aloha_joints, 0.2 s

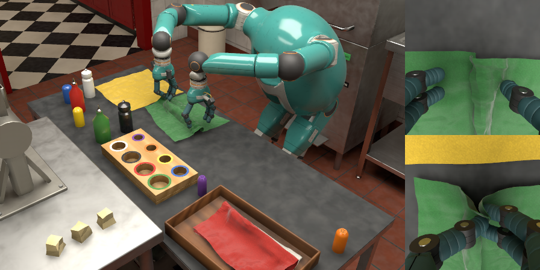R joints 122 46 -80 74 -81 91 51, 599 -84 49, 0 0 -100, -100 -6 0, 0, tips 0 8 139, 12 17 146, -12 14 145. L joints 126 54 -89 84 -75 83 56, 576 117 39, 0 -1 -100, 100 1 0, 59, tips 0 39 146, 12 -37 146, -12 -38 147. Torso joints 363. Base. Camera 1320 1210 902, -47 -67 -57, -82 57 0
[2.192, 0.942, -1.560, 1.471, -1.315, 1.452, 0.981, 0.47, 0.000, 0.039, 0.146, 0.012, -0.037, 0.146, -0.012, -0.038, 0.147, 2.124, 0.800, -1.393, 1.283, -1.407, 1.580, 0.887, 0.00, 0.000, 0.008, 0.139, 0.012, 0.017, 0.146, -0.012, 0.014, 0.145, 0.363, 0.000, 0.000, 0.000]

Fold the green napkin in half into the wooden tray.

[2.182, 0.940, -1.563, 1.474, -1.322, 1.442, 0.983, 0.47, 0.000, 0.038, 0.146, 0.012, -0.038, 0.146, -0.012, -0.038, 0.147, 2.124, 0.800, -1.393, 1.283, -1.407, 1.580, 0.887, 0.00, 0.000, 0.023, 0.128, 0.012, -0.004, 0.137, -0.012, -0.003, 0.137, 0.363, 0.000, 0.000, 0.000]
